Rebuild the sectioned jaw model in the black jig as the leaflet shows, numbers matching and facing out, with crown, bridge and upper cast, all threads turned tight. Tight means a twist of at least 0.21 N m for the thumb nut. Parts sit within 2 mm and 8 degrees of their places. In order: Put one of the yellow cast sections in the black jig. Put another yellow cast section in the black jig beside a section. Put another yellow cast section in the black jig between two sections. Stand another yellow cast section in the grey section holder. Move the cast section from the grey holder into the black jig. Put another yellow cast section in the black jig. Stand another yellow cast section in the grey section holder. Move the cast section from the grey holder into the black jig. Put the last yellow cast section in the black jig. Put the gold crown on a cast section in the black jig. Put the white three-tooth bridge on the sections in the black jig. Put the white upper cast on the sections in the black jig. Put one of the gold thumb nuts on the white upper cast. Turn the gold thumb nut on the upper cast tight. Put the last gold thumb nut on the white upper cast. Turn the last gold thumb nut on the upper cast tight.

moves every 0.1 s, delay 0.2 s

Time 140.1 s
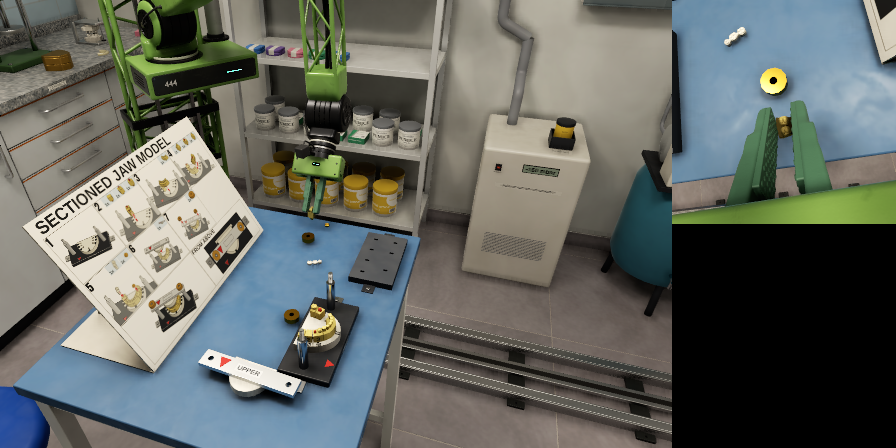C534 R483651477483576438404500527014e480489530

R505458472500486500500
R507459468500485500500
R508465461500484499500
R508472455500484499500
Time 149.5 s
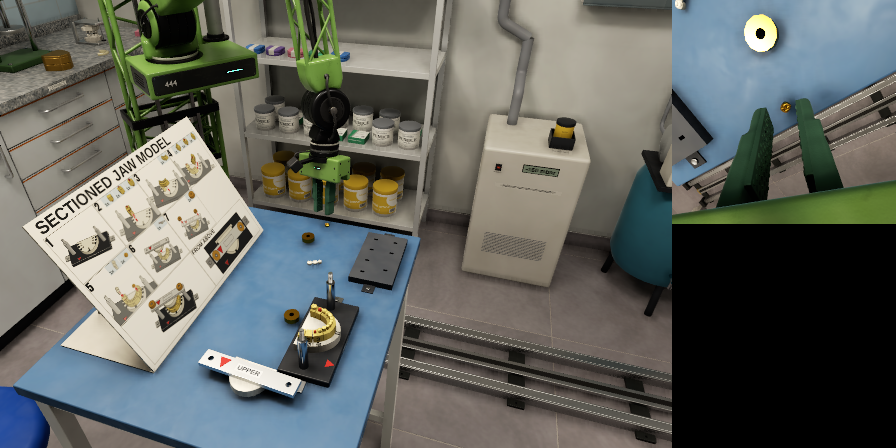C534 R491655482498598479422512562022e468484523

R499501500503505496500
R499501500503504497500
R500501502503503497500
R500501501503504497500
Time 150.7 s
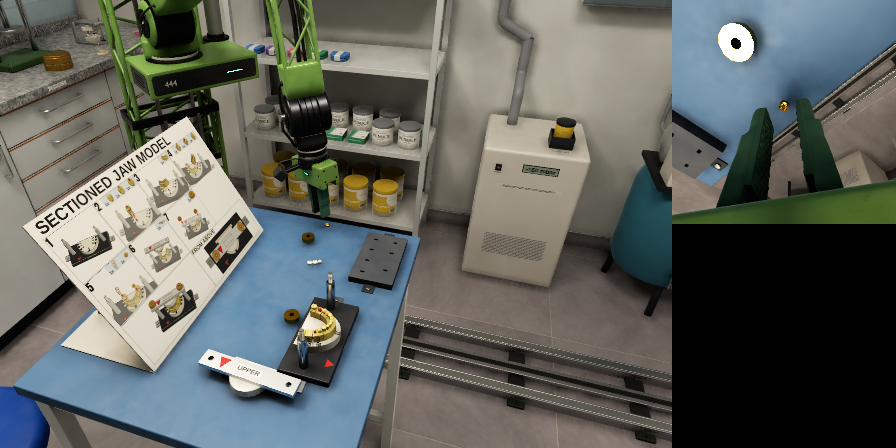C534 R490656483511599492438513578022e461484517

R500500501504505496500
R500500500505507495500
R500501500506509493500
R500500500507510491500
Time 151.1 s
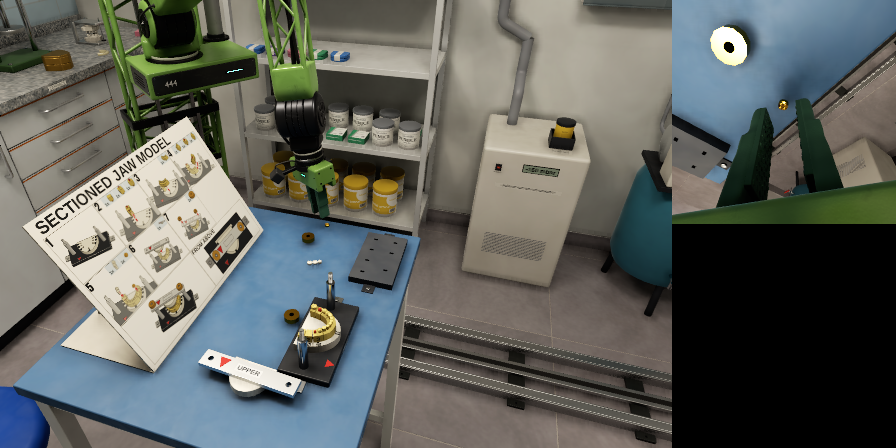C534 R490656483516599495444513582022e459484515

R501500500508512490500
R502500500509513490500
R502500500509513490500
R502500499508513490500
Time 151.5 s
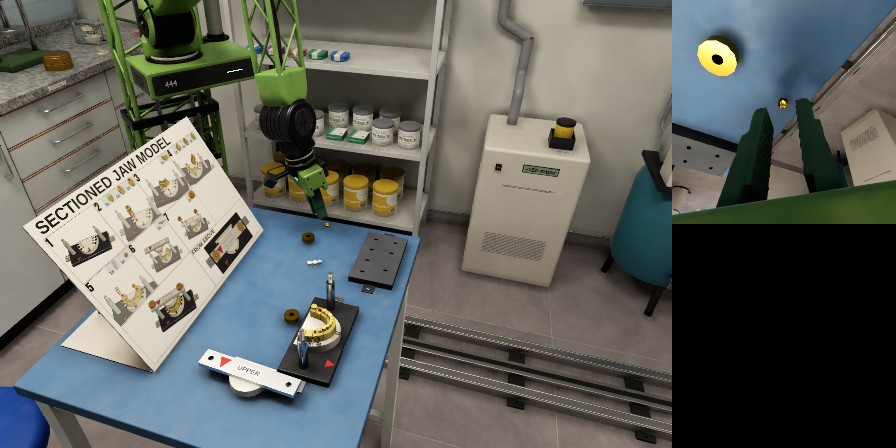C534 R490657483527596502459510591022e454485511

R503502499508512490500
R505505500507510491500
R511509501504506495500
R516511503
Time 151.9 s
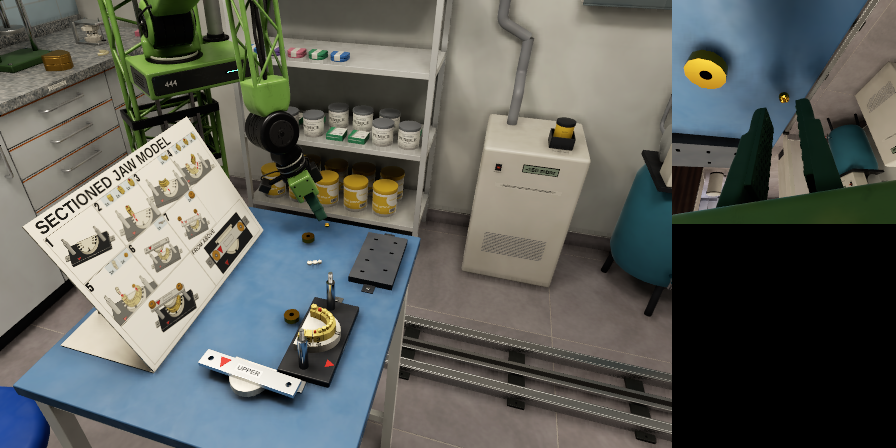C534 R491657483542591507478503597022e449488505

R513513503
R505513501500500500491
R501509500
R501504500
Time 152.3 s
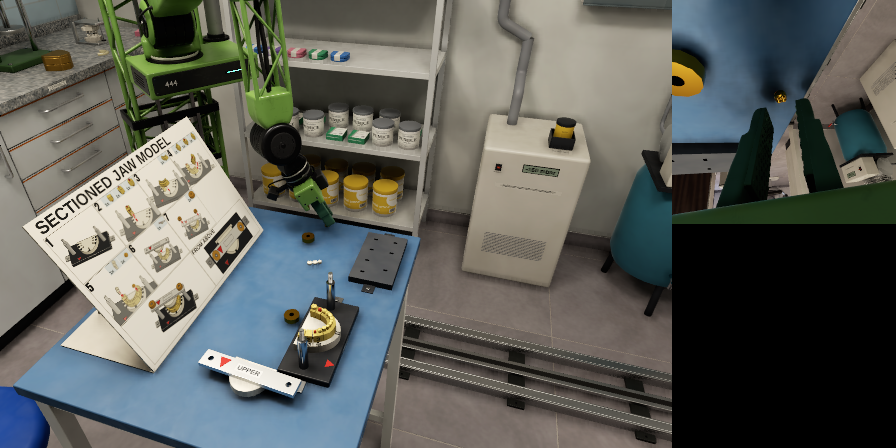C534 R497661484546589508483500599022e452493504

hold
hold
R500500500500500500487
hold
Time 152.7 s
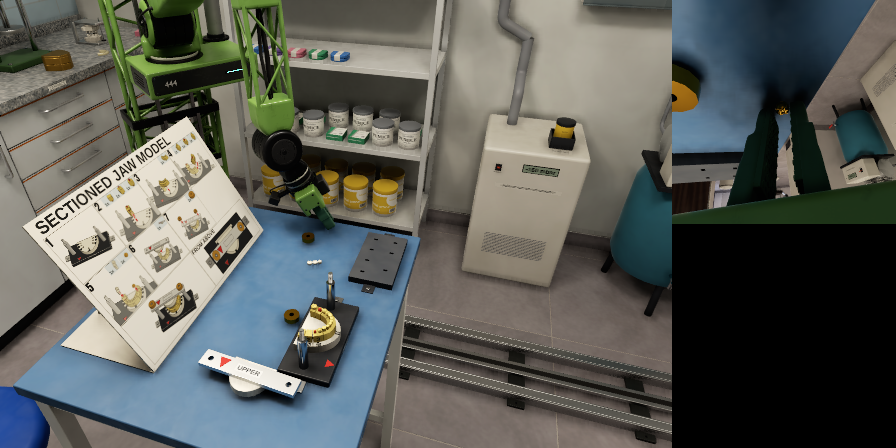C534 R497664484546588508483500599013e453496503

hold
hold
hold
hold
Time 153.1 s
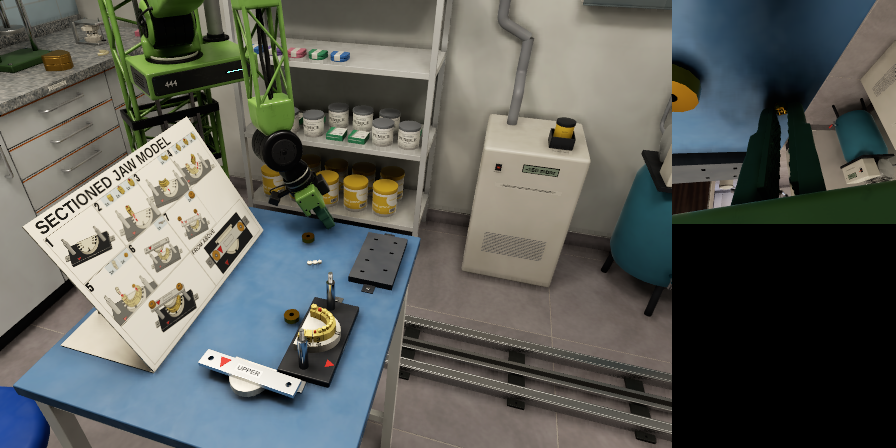C534 R497664484546588508483500599009e453496503

R500491500
R500481500
R500472496500502500500
R500468491500504500500
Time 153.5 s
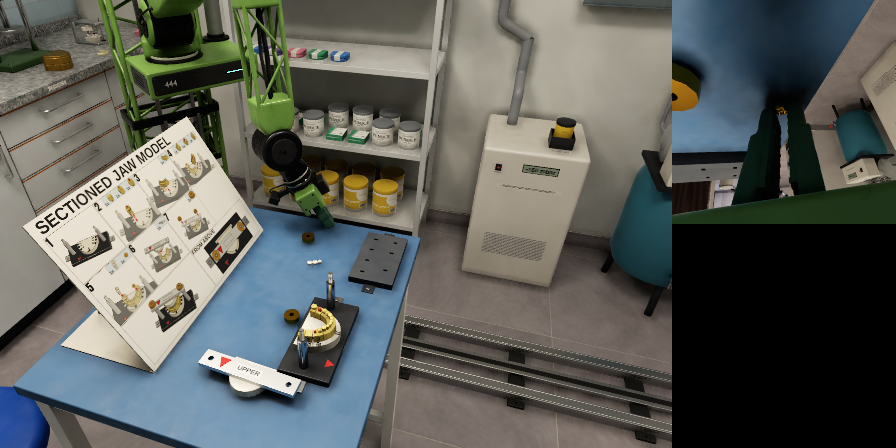C534 R497663484546588508483500599009e453495503

R500463485500506500500
R500458480500507500500
R500456476500509500500
R500457473500510500500
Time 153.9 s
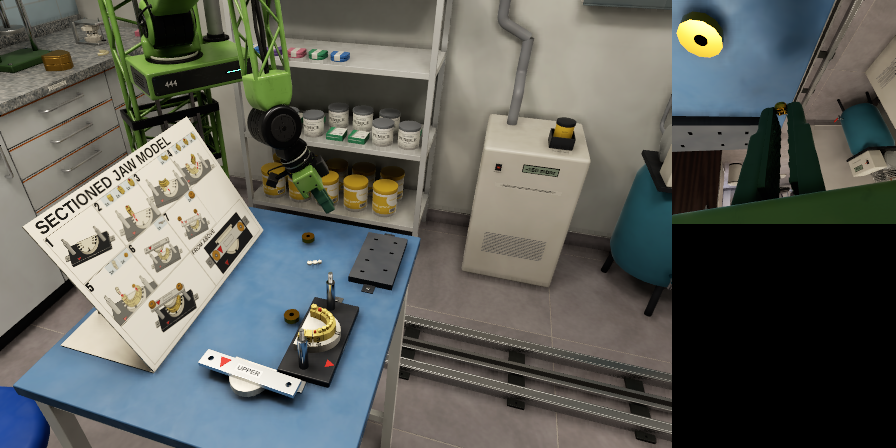C534 R497649480546588505489500599009e448484508

R500461467500510500500
R499467460500510500500
R499475453500510500500
R499483450500511500500
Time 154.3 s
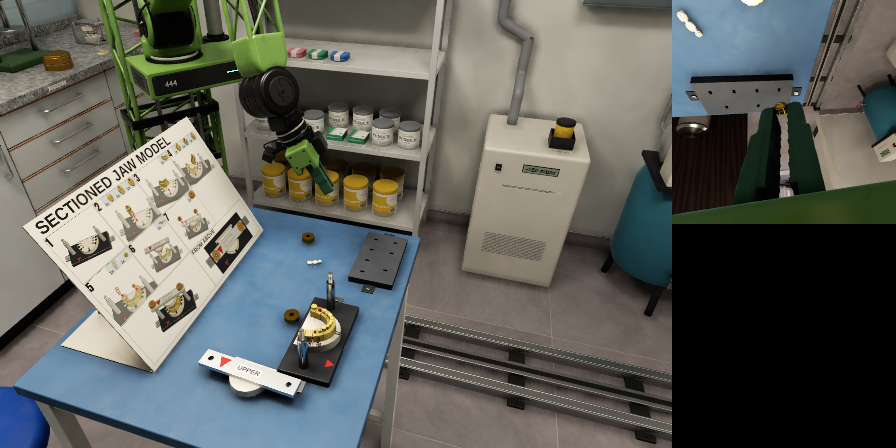C534 R497631468546589499502500600009e441472514

R500491448500511500500
R500496447499510500500
R499500446499510499500
R499504447499511499500
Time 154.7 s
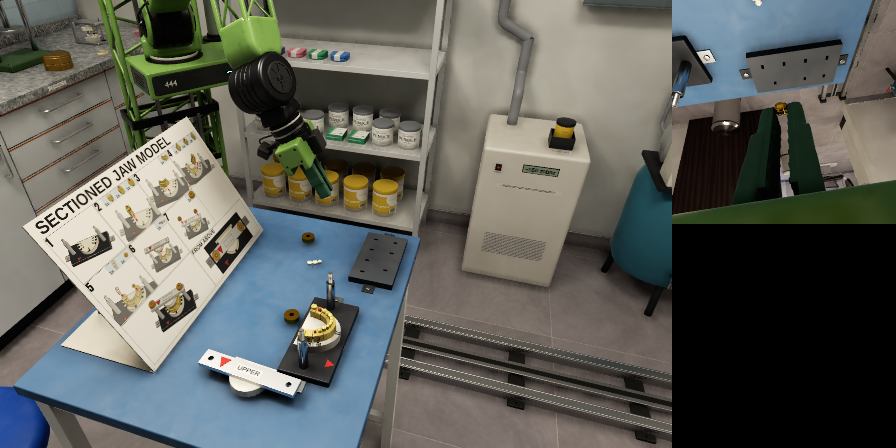C534 R496623447546589492518499598009e436472511

R499510448499511500500
R499515450499511500500
R499523453500510500500
R499531458500510500500
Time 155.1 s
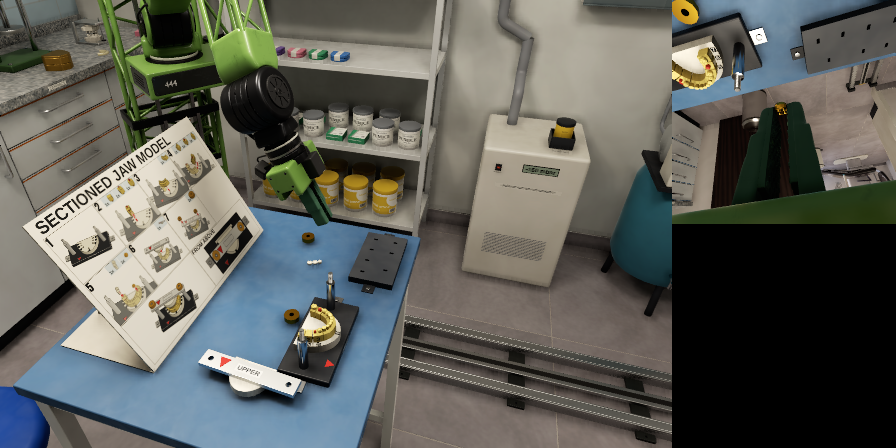C534 R496624425544589485532500595009e435481503

R500535465499510500500
R500535472499509500500
R499529481499506499500
R499524487499504499500
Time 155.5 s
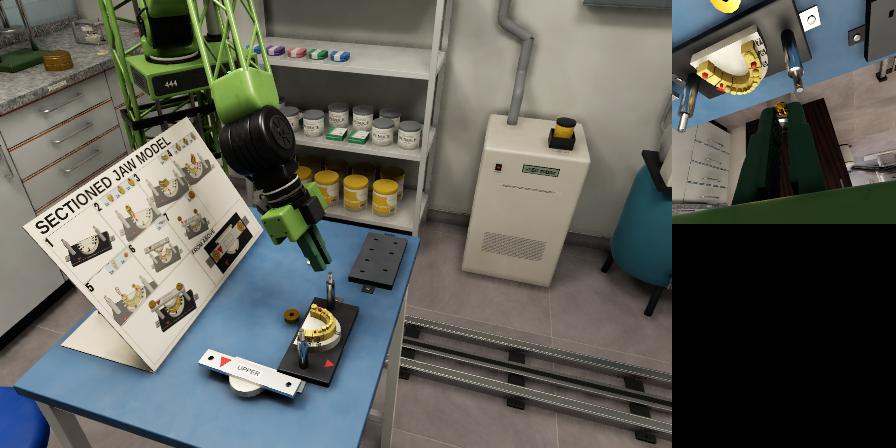C534 R495636407541589479546500589009e436497493

R499520494
R501518498
R500511499
R500504500
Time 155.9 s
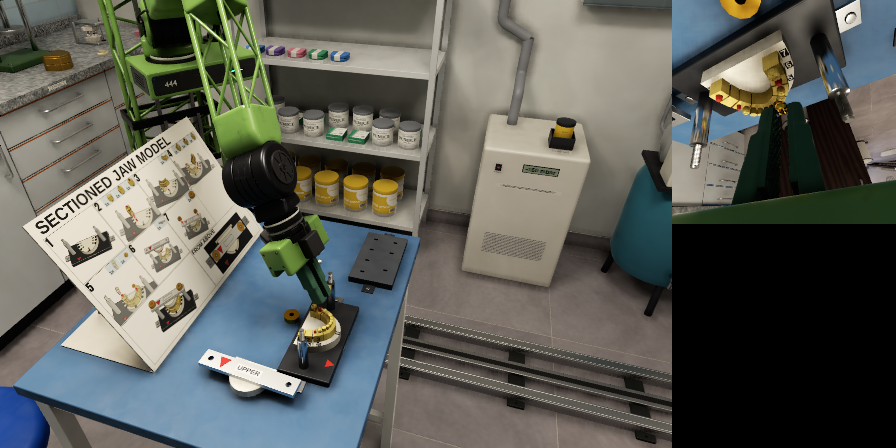C534 R495647400540588476552500586009e437507488

hold
hold
R500502500
R500505501
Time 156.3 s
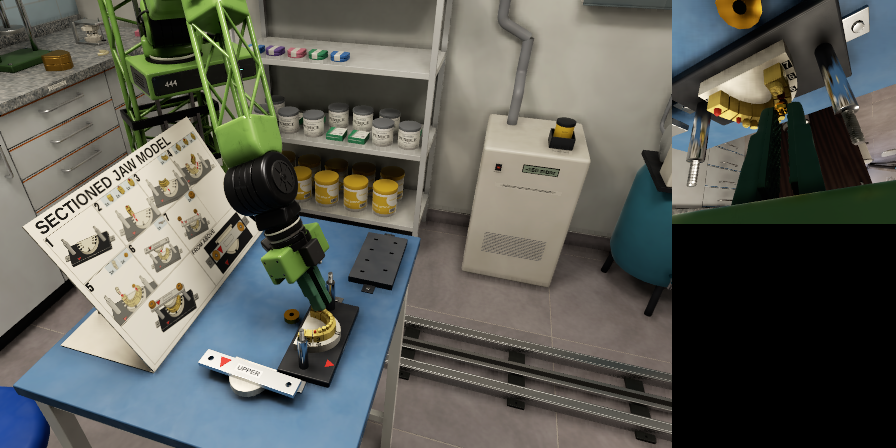C534 R495650400540588476552500586009e437509487

R501506501
R501505500
hold
R499501500
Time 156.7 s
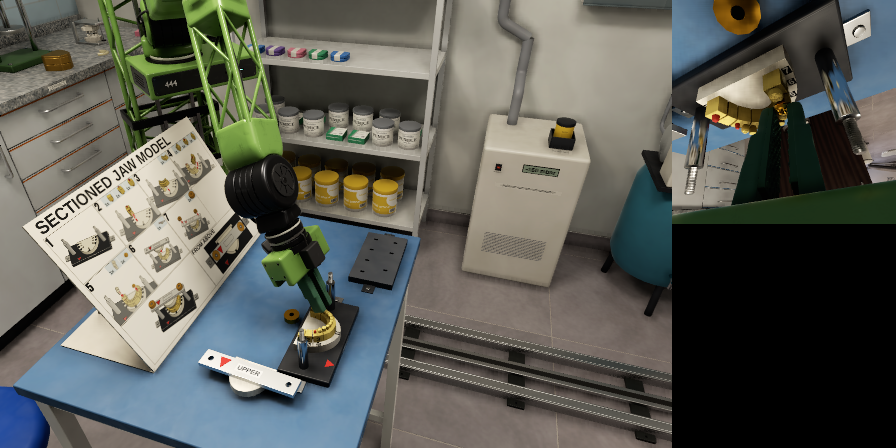C534 R495652400540588476552500585009e438510487

hold
R500500500
hold
R500502500
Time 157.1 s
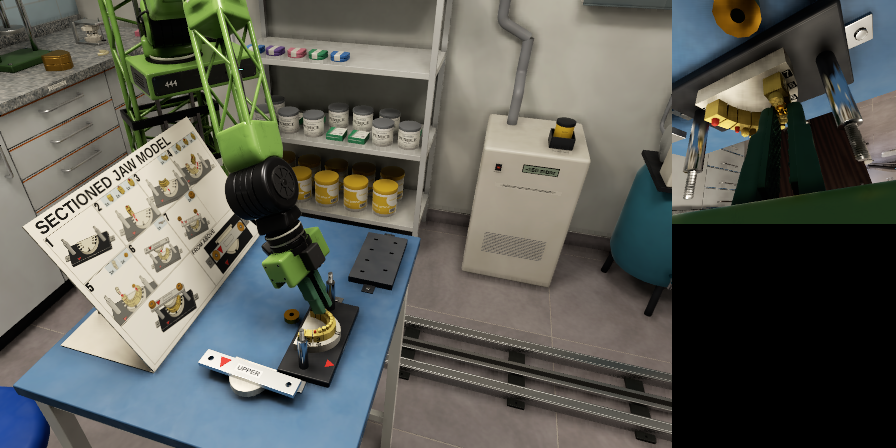C534 R495652400540588476552500586009e438510487

R500503500
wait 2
R500500500
R500498500500500501510
R500498500500500501508
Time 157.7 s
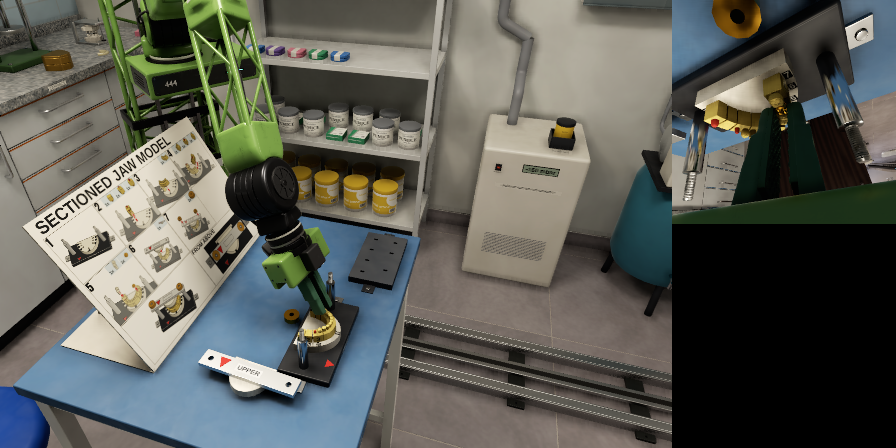C534 R495652400540588476552500586009e438511486

R500499500500500500500
hold
R500500500
hold
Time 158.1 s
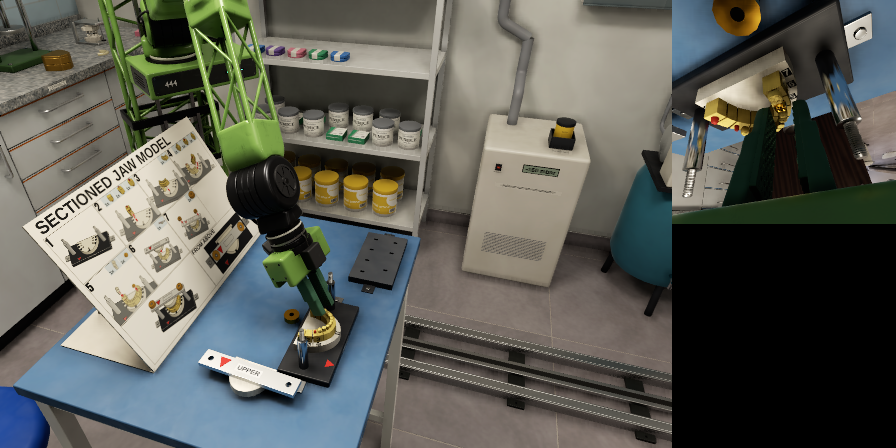C534 R495652400540588476552500586017e438510487

hold
hold
R500490500
R500480502
R498471507501497503500
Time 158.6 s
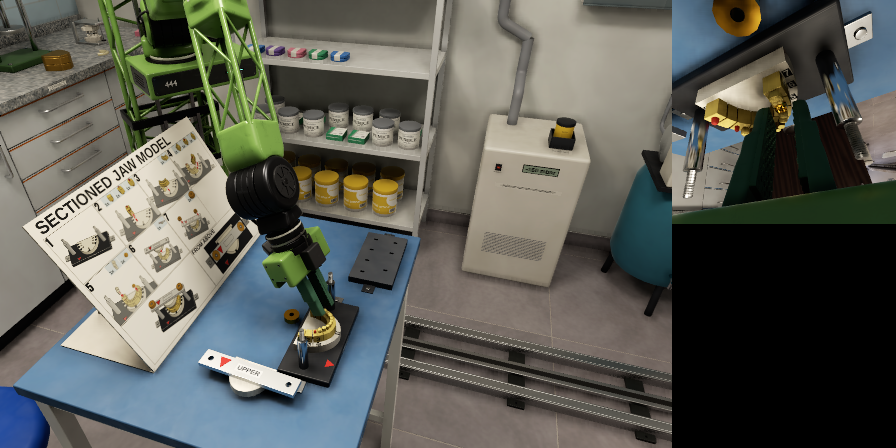C534 R495652400540588476552500586017e438510487

R496470514502493506500
R494468525502490508500
R492469535502488509503
R491476543503486511500
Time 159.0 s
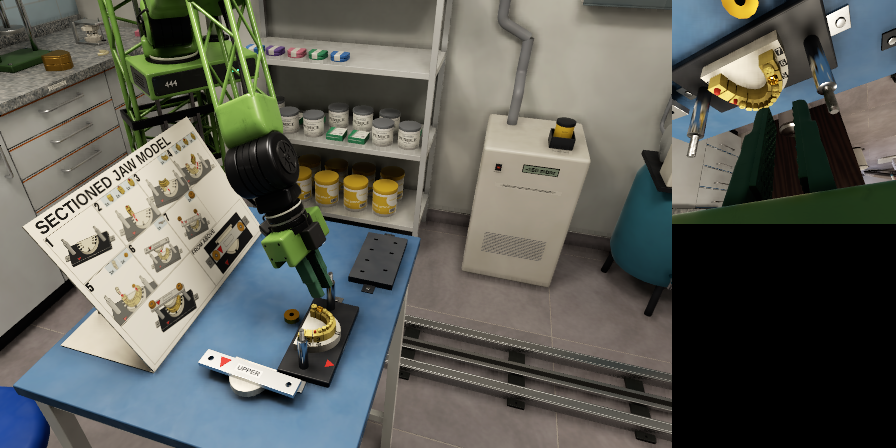C534 R494641403537590479548501588017e437502491

R489488547503486512500
R488500551503486512500
R488508552504486511500
R489521546504486512500
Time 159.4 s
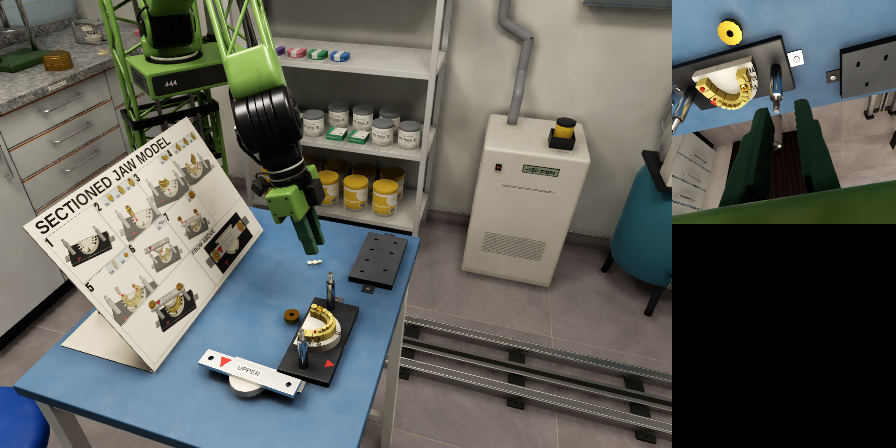C534 R490631420527596487530504595020e438487500

R490533540503485512500
R492542531503486511503
R493544523503487511500
R494537515503490509500
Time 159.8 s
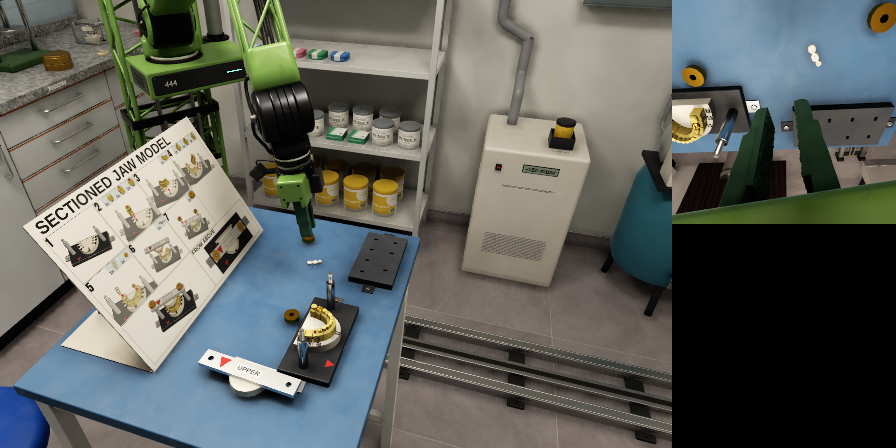C534 R485639440512599495508504600020e443485505

R496527511502493506500
R498513506
R500505502
hold
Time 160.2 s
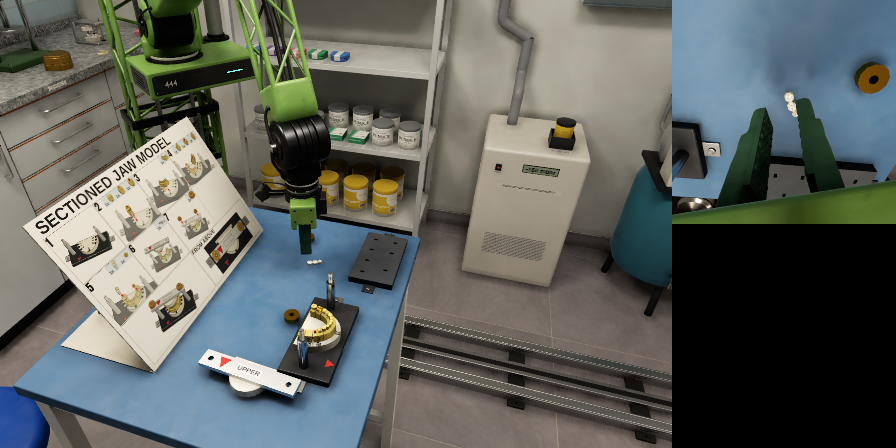C534 R483654447500600500493500600023e450494502

hold
R503506500500499500500
R506513500
R507517500500499500500
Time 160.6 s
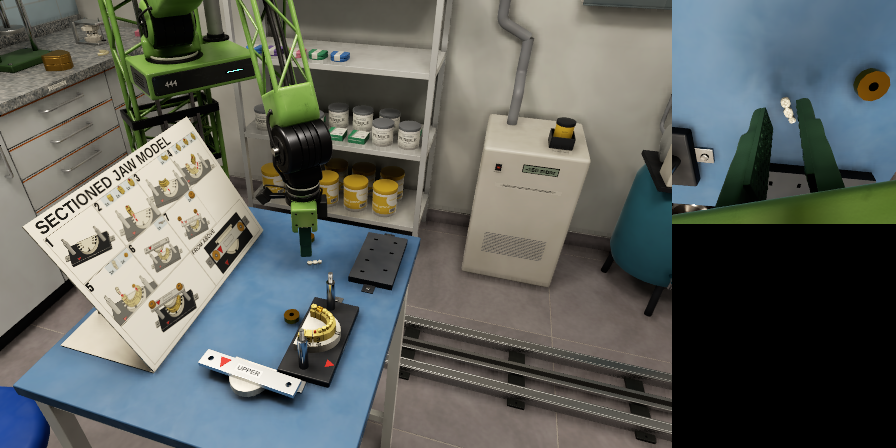C534 R483656448500600500492500600023e451495502

R506516500500499500500
R503514500
R501512500500500500489
R500508501
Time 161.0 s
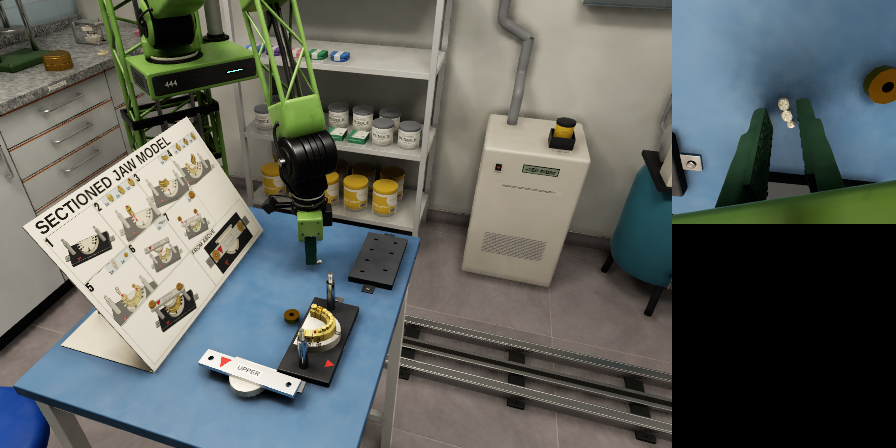C534 R485662448500600500490500600023e454501500

R500504501
R500502500
hold
R500500500500500500488
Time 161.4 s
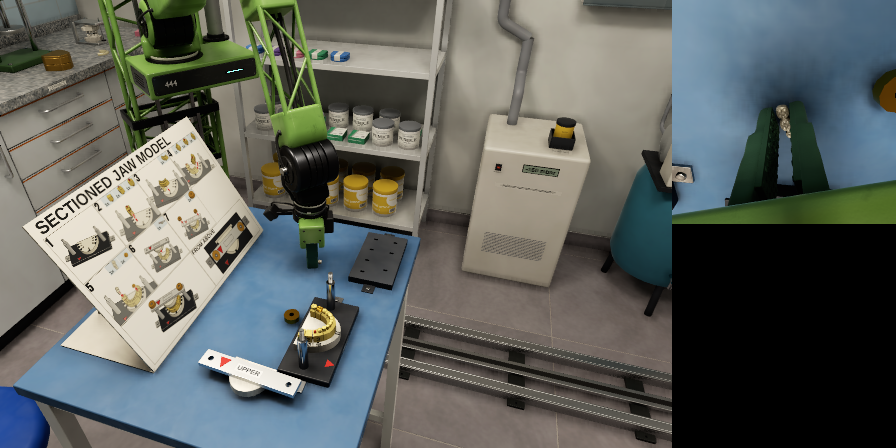C534 R486665448500600500490500600012e454503499

hold
hold
hold
hold
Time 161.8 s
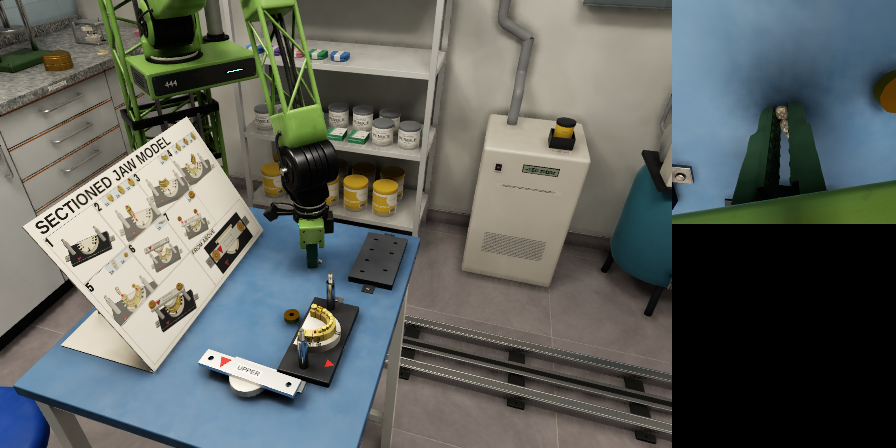C534 R486666448500600500490500600010e454503499

hold
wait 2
R500490500
R500480499
R500471494500501500500
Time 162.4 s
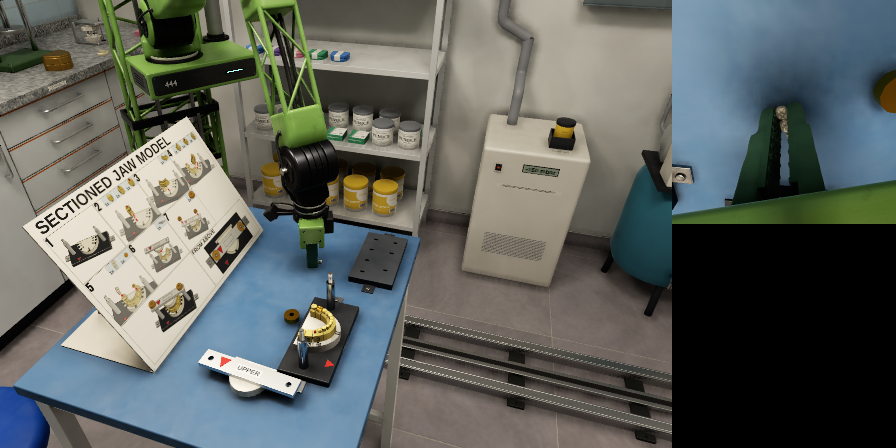C534 R486666448500600500490500600009e454503499

R500467487500502500500
R500462478500504500500
R500461471500505500500
R501468461500505500500
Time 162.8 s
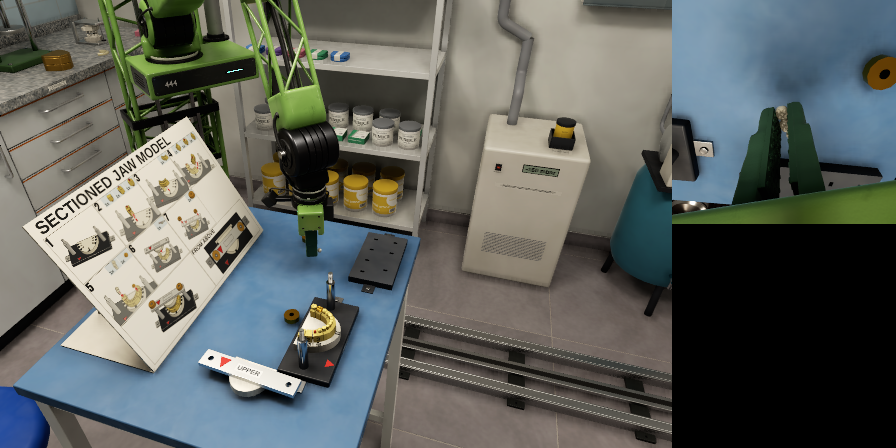C534 R486655445500600500492500600009e452496502

R501478454500505500500
R500488450500506500500
R500495448500506500500
R501500447500505500500
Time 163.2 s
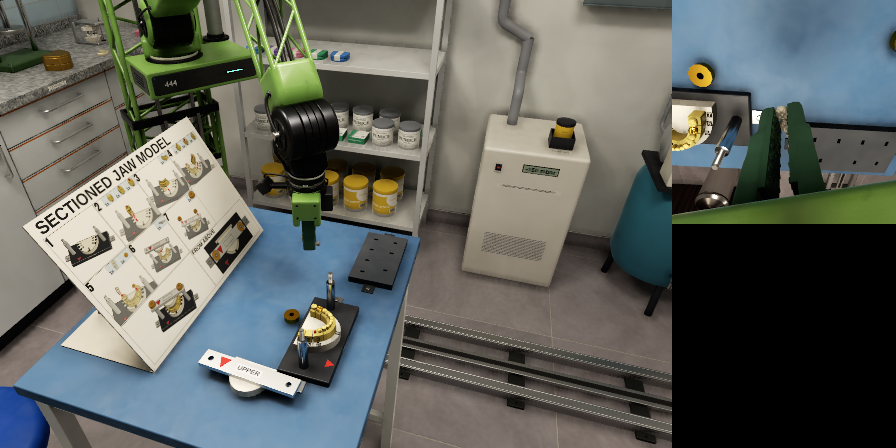C534 R486641430500600500499500600009e447495500

R501505447499505500500
R500510449499505500500
R500514453499505500500
R500518463499504499500
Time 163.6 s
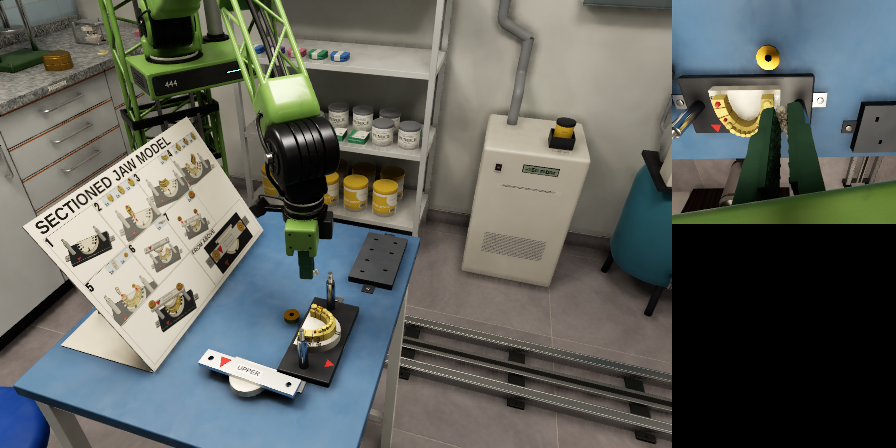C534 R486640407499600501508499600009e444509490

R500519475499503499500
R501519487
R501519495
R500512499
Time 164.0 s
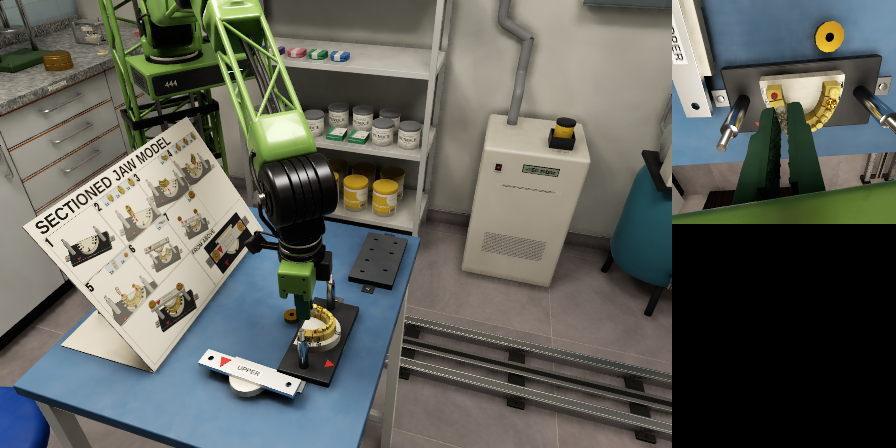C534 R486646391500600501514499599009e443527482

hold
hold
hold
R500503501
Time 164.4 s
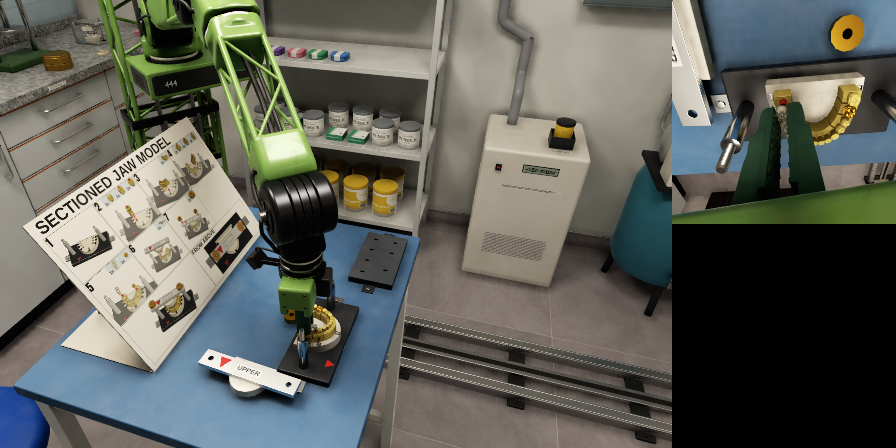C534 R486651390500600500514500599009e443532481

R500505501
R500506501
R500505500
R500503500
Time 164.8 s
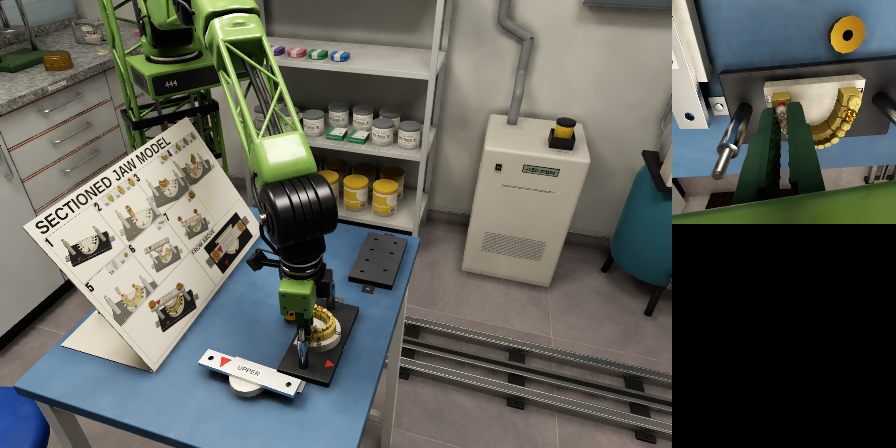C534 R486653390500600500514500599009e443532481

hold
hold
hold
hold
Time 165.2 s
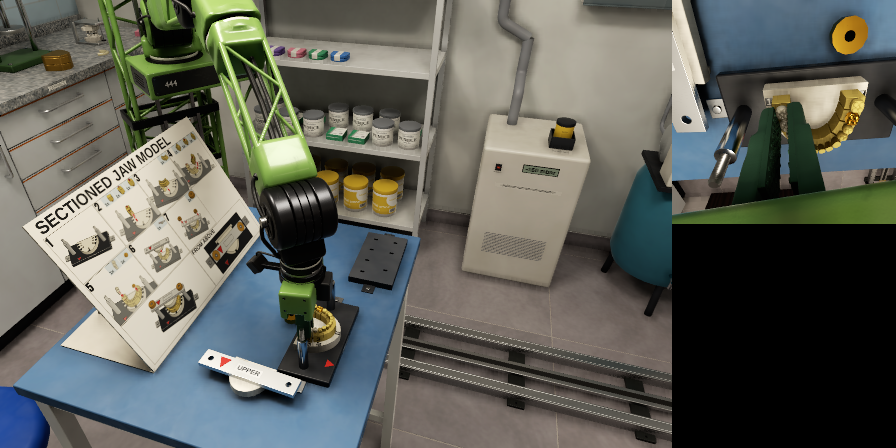C534 R486654390500600500514500599009e443533481

R500502500
R500503500
hold
hold
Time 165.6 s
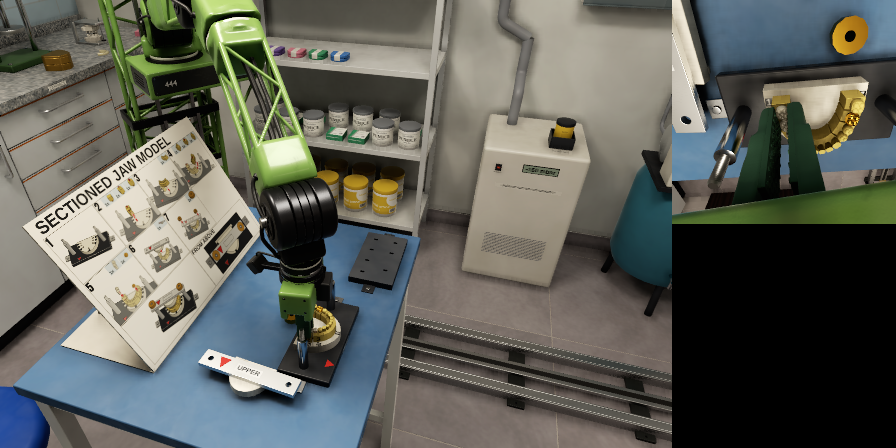C534 R486654390500600500514500599009e443533481

R500500501
R500498501500500501510
R501498500500500501508
R501499500500500500500
hold
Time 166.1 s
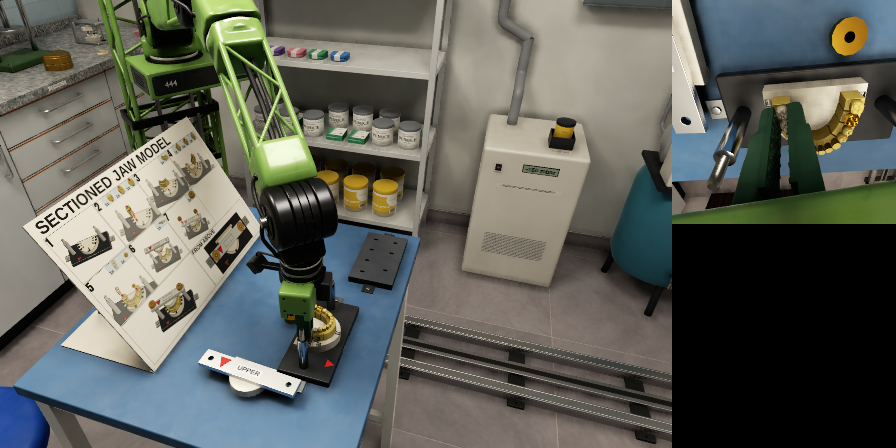C534 R486654390500600500514500599009e443533481

hold
hold
hold
R500491499
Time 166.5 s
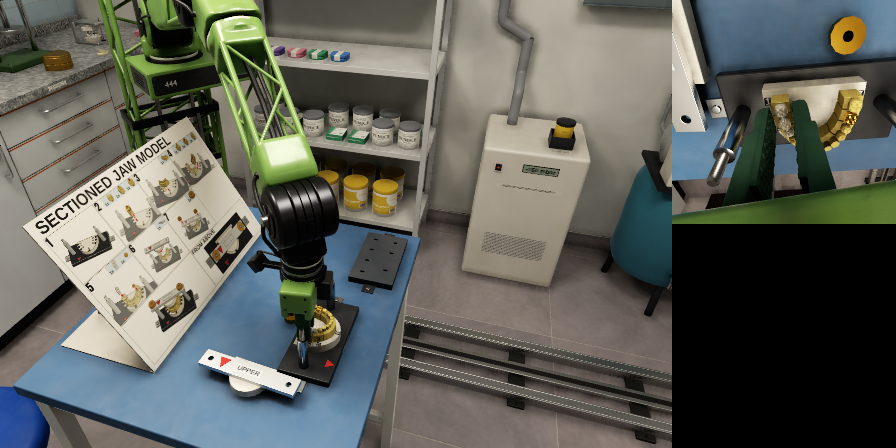C534 R486654390500600500514500599017e444533481

R498483498500500500505
R489480494500503500500
R479485489500505500513
R469489483500508500500
